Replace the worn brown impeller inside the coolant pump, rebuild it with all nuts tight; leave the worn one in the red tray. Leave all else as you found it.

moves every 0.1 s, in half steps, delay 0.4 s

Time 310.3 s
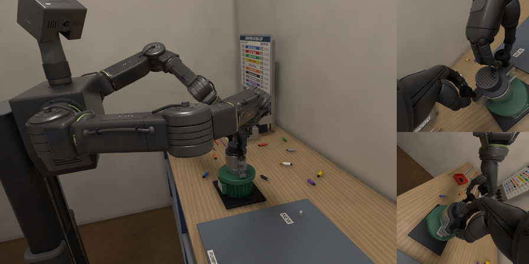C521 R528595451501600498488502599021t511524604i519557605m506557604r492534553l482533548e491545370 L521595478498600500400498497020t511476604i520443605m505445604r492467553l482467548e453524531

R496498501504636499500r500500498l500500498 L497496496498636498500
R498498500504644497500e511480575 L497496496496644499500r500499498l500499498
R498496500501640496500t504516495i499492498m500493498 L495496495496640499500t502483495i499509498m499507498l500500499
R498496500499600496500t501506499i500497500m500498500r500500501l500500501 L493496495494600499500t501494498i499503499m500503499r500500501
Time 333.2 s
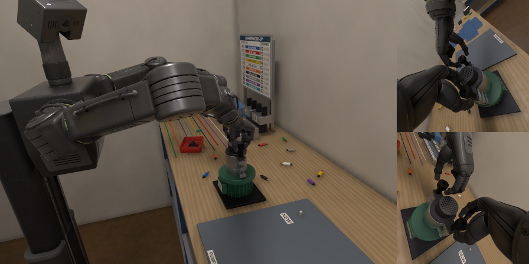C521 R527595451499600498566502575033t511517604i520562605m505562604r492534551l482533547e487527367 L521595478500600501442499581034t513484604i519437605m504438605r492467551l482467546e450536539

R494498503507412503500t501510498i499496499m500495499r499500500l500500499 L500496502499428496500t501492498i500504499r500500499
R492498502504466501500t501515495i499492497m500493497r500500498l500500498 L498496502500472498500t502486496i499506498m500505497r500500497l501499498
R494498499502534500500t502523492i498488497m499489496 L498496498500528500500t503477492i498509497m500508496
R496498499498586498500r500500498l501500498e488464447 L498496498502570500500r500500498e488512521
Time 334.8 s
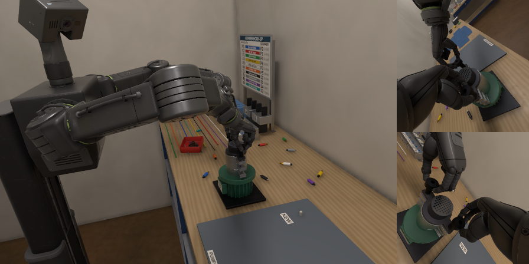C521 R528596450498600499590502544010t503531601i520556605m505551603r492534549l482533544e488526370 L522595478500600502471499596019t519477604i520444605m504447604r492465549l482466544e453542537

R492494510t513509498i499491498m500496499 Lt488477491
Rt513505500i499493498m500498500r500501499
R492494510498498500500t512503501i499494499m500499500r500501500l500500501 Lt494487497i499506499m501502499
R492494510498494500500t512495502i499500499m500505500r500500502l501499503 L492496500500498502500t499499500i500501500m500501500
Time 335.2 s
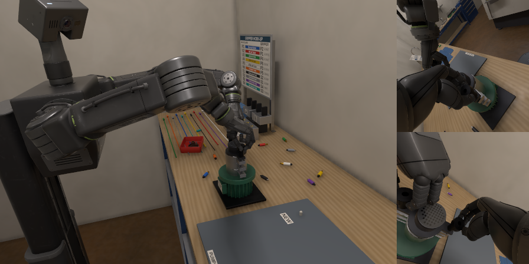C521 R528596450500600501600500502004t501535600i520554605m505548603r492535548l482534543e489525379 L522595478500600500506500600018t520477604i520444605m504448604r492464547l481465543e457546530

R492496510500480500500t511486503i500507500m501512501r500498507l501498506 L492498500500484502500t500501500i500499500m500499500
R491496508500456500500t510483503i500509500m501514502r500499505l500499504 L492498502500458500500t499501500i500498500m500497500
R495498507500434500500t512485502i500508500m500511501 L494500503500434500500t499500500i500497500m500497500
R498498502498418500500i500504500r500500502l500500501e494508448 L496500503500420500500t500501500i500497500m500498500
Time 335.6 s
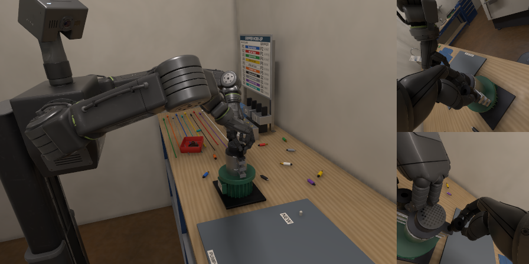C521 R528595450500600500600500502008t501532601i520555606m505550604r491536548l482535543e489524380 L522595478500600500506500600019t520478605i520444605m504448604r492464547l481465543e457546530

R500498498500414500500t502497500m500502500l500500501 L496498501500414500500t498506500i500494500m500493500r500501502l500500501e469462537
R499498496500412500500l500500501 L496498499500412500500t496506500m501492500r500502505l501502504
R499498496502412500500t499501500r500500501l500500501 L496496499498412500500t495504500m501494501r500500504l500501503e476428513
R499498496502410500500t499501500 L496498499498414498500t495502500m501498501r500500502l500501504
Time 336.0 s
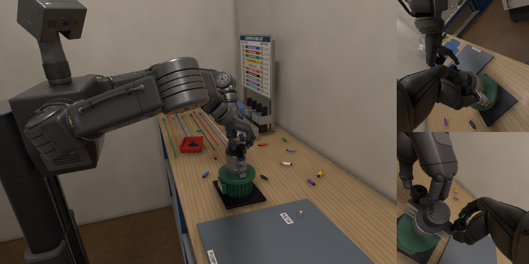C521 R527595452500600500596500526036t512515604i520564605m505564605r491535553l482534548e489525376 L521595478500600500482500598024t520479605i520441605m503443604r492464547l481465543e455545534

R500498498502410500500t499506500i500495500m500495500r500499501l501499501 L496498501498414498500t496493500i499505500m501505501r500501504l500501504
R502498498502412500500t500511500i500489500m500489500 L496498499498414500500t498493500i499511500m501511500r500501504e500426471
R502498500504426499500t500505500i500495500m500495500 L496496499498426500500i500511500m501511500e504456477
R500498500t501509498i499496499m500496498r500500499 L498496498t500495500i500502500m500506500
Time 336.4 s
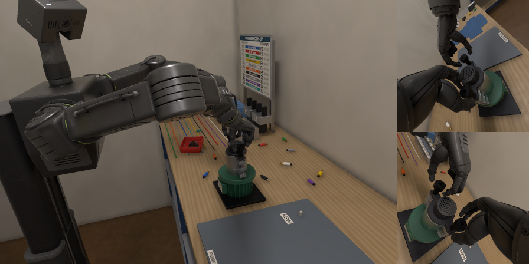C521 R527595451499600499568501573038t513514604i520564605m505565605r492534555l482533549e487527367 L521595478500600501433499574036t515485605i520436605m504436605r492465551l482466547e449533539

R498498500502492500500t501515496i499493498m500493497r500500498l500500498 L498498500500492498500t500499499i500502499m500501499
R496498501500534498500t502522492i499489496m499490496r500500497 L496498501500534500500t502490498i499504499m499504498r500500499
R496498501500564498500t501521493i499489497l501500498 L496498501500564500500t503481494i499509498m499509496r500500498l501500498
R496496501500580500500t502522493i498488497m500490497r500500498l501501498 L496498501500580500500t503475491i498512496m499512495r500500497
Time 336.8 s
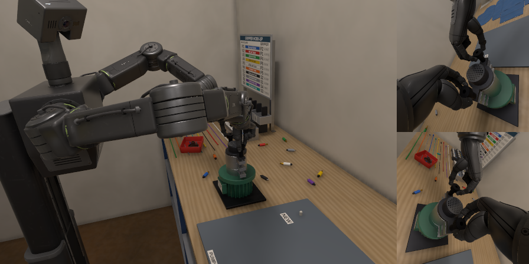C521 R527595451500600500534500594024t513521605i520558606m505558606r492534555l482533550e488533365 L521595478500600500410500543023t512479605i520444606m506444606r492466555l482467550e449524536

R496496501500586500500r500500498 L498498500498586498500t502477492i498513496
R498498500502588500500t506521493r500500498l500500498e498460541 L498498498498588498500i498514496m501512495r500500498l501500498
R498498500502590498500t509521492m499490496r500500498l500500498 L497498496498590498500t497481493i499514496m501510496r500500498
R498496498502590498500 L495496495500590498500t493483495i499513497m501507497r500500498l500500498
